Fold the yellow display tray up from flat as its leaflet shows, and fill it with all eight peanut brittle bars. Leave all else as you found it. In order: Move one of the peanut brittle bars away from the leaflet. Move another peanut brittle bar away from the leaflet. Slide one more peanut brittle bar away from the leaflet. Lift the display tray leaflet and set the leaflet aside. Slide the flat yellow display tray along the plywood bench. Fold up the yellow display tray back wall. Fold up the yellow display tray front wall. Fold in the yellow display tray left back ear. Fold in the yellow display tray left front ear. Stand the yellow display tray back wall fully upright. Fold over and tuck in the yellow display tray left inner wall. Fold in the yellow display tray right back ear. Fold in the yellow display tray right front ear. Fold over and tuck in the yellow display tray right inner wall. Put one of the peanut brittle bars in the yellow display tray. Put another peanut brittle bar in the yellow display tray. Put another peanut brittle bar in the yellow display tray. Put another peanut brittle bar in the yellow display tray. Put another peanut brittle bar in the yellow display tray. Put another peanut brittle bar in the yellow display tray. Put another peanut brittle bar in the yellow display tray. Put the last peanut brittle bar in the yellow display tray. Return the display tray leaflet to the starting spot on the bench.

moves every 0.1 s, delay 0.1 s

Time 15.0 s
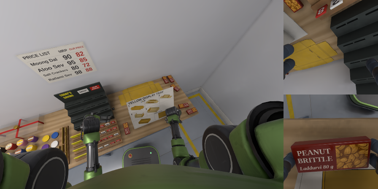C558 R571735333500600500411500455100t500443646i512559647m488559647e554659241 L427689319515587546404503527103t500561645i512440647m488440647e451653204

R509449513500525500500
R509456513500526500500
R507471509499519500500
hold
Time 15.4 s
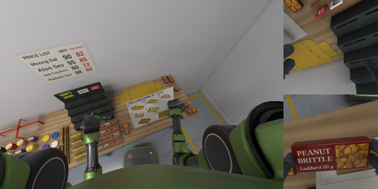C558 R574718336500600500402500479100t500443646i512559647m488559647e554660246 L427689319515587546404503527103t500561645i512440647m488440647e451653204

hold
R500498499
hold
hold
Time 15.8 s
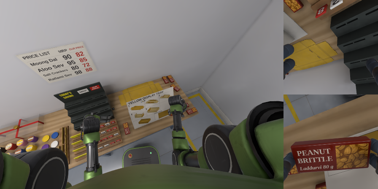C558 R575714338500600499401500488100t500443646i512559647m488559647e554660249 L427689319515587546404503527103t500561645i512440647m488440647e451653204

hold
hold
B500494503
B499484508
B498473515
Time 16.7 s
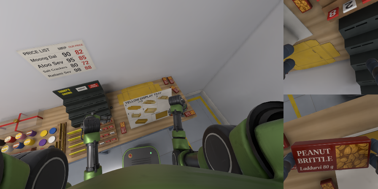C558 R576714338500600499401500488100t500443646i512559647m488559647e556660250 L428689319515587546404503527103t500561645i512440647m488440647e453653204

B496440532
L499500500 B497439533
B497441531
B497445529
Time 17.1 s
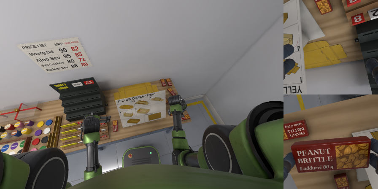C558 R574714338500600499401500488100t500443646i512559647m488559647e554660250 L427689319515587546404502527103t500561645i512440647m488440647e451653205

B497451526
B497459522
B498468517
B498479511
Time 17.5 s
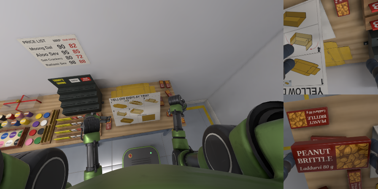C558 R574714338499600499401499488100t500443646i512559647m488559647e552660250 L426689319514588546404502527103t500561645i512440647m488440647e450653204

B499490506
hold
hold
hold
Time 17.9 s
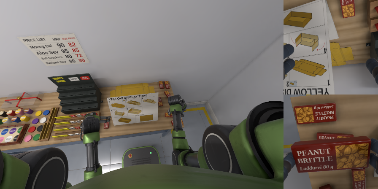C558 R573714338500600499401499487100t500443646i512559647m488559647e553660250 L426689319515588546404502526103t500561645i512440647m488440647e450653204

hold
hold
R502501499 L502500499
R501505499e500506500 L501505499e500506500
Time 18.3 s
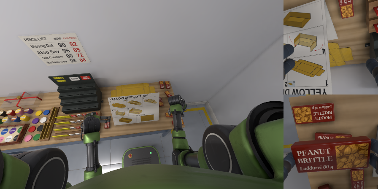C558 R575714338500600499401500488100t500443646i512559647m488559647e555660250 L427689319515588546404502527103t500561645i512440647m488440647e452653204

R499513499e500514500 L499514499e500514500
R499522499e500522500 L499523499e500522500
R499530499e500526500 L499530499e500526499
R500532499e500527500 L500532499e500527499
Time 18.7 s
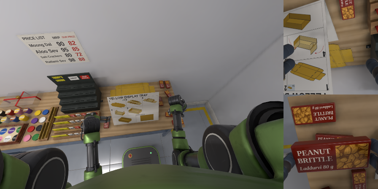C558 R574715338500600499401500488100t500443646i512559647m488559647e554660250 L427689319515588546404502527103t500561645i512440647m488440647e451653204

R500530499e500527500 L500530499e500527499
R500527499e500527500 L500528499e500527500
R500526499e500527500 L500526499e500527500
R500522499e500527500 L500523499e500527500
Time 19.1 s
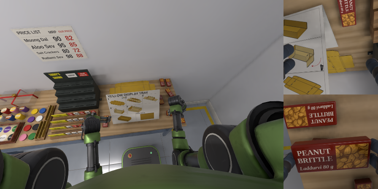C558 R574716338500600499401500488100t500443646i512559647m488559647e554660250 L427691319515588546404502526103t500561645i512440647m488440647e451653204

R500515499e500523500 L500515499e500523501
hold
hold
hold
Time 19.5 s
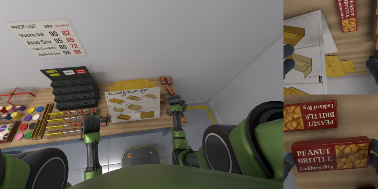C558 R575715338500600499401500488100t500443646i512559647m488559647e554661249 L427689319515588546404502527103t500561645i512440647m488440647e451653204

hold
R503499515
R506499531
R509499547
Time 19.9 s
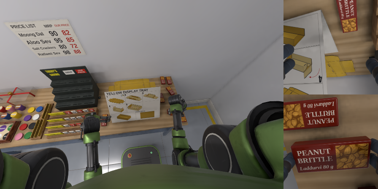C558 R575714340500600499401500488100t500443646i512559647m488559647e554660251 L427689319515588546404502527103t500561645i512440647m488440647e451653205

R511501553
R511503554
R510507549501500500500
R507516535
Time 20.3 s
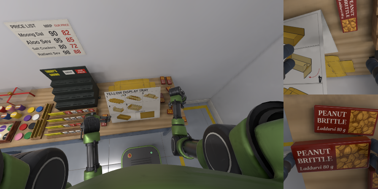C558 R578715357500600499401499488100t500443646i512559647m488559647e555659267 L427689319515588546404502527103t500561645i512440647m488440647e451653204

R504524520
R502526508
R500522502
R500513500
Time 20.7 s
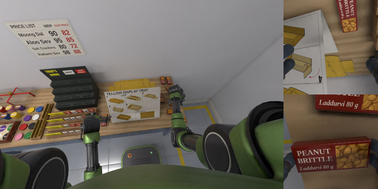C558 R580722364500600499401500487100t500443646i512559647m488559647e556657276 L427689318515588546404502527103t500561645i512440647m488440647e451653204

hold
hold
L500500499
hold
hold
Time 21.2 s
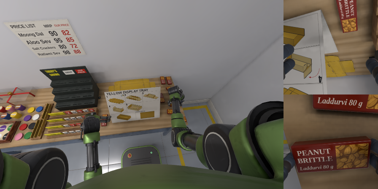C558 R580725365500600500401500487100t500443646i512559647m488559647e556657277 L427689319515588546404502527103t500561645i512440647m488440647e451653204

hold
hold
R499499498
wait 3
Rt500510500i500490501m500491501
R500500499t500503500i500497500m500497500
Rt500499500i500501500m500501500
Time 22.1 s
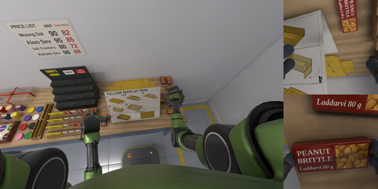C558 R580725364500600500401500487100t500442645i512559647m488559647e556657277 L427689319515588546404502527103t500561645i512440647m488440647e451653204

R500498499t500498501i500502500m500502500
R500490499t500497500i500503500m500503500
R500481499t500497500i500504500m500504500
R500475499t500495500
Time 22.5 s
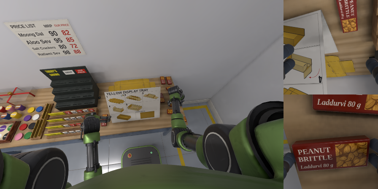C558 R580725364500600500401500487105t500439646i512562646m488562647e556657276 L427689319515588546404502527103t500561645i512440647m488440647e451653204

R500473499
R500480499t500497500
hold
hold
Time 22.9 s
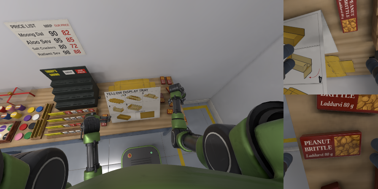C558 R580716364500600500401500487114t500434646i512565646m488565647e556658276 L427689319515588546404502527103t500561645i512440647m488440647e451653204

hold
hold
R493496503500496504500t500508500i500491500m500492500
R486494507500492508500t500512500i500488500m500488500
R480491510500488512500t500512500i500488500m500488500
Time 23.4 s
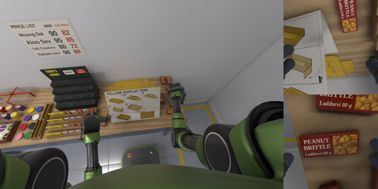C558 R578715365498600500401498485105t500438646i512560647m488561647e556658276 L427689319515588546404502527103t500561645i512440647m488440647e451653204

R478491511499486513500t500512500i500488500m500488500
R476491511499485514500t500512500i500488500m500488500
R476490512499484515500t500512500i500488500m500488500
R475490512499484516500t500512500i500488500m500488500
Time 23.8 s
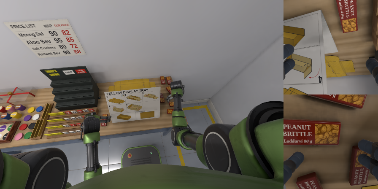C558 R571713369483598497406483470075t500454646i512545646m488546647e556657278 L427689319515588546404502527103t500561645i512440647m488440647e451653204

R475490513499484516500t500502500i500498500m500499500
R474491512499484516500t500506500i500495500m500495500
R473491512499485515500t500501500i500499500m500499500
R471491511500485515500t500506499i500495499m500495499
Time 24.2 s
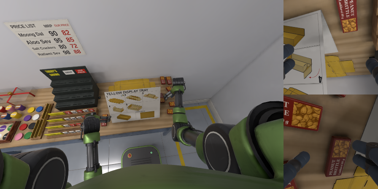C558 R562710373467594491418466454060t500462646i512538647m488539647e557655283 L427689319515588546404502527103t500561645i512440647m488440647e451653204

R469493510500486514500t500503500i500497500m500497500
R469495508500488512500t500504500i500497500m500497500
R470498505499491509500t500509499i500493500m500493500
R472501502500494506500t500499500i500499500m500499500
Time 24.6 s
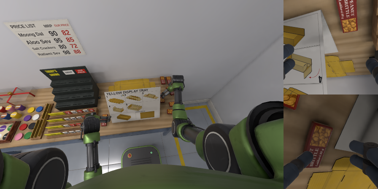C558 R553708376456588485431455444053t500465645i512535646m488535646e557654288 L427689318515588546404502527103t500561645i512440647m488440647e451653204

R476503499t500497500
R483503498
hold
hold
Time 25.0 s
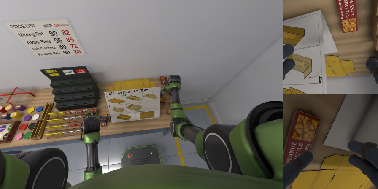C558 R544708376452586482436452440051t500465645i512533646m488534646e556653289 L427689318515588546404502527103t500561645i512440647m488440647e451653204

hold
hold
R503511499
R506522498499500500500
R506526498
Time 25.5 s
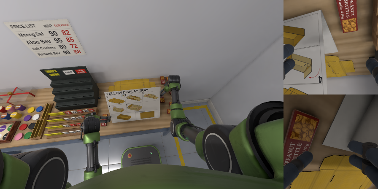C558 R544710376452586482436452440052t500465645i512533646m488534646e556653289 L427689318515588546404502527103t500561645i512440647m488440647e451653204

R506522499
R512514502
R520506505
R527503507
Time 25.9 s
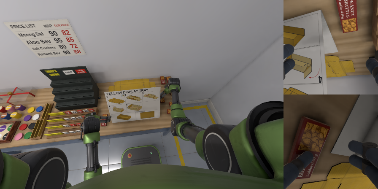C558 R546717376452586481436451440049t500467645i512533646m488534646e556653290 L427689318515588546404502527103t500561645i512440647m488440647e451653204

R528500508t500495501
R522493506t500494501
R512485503t500493501
R505477500t500494501
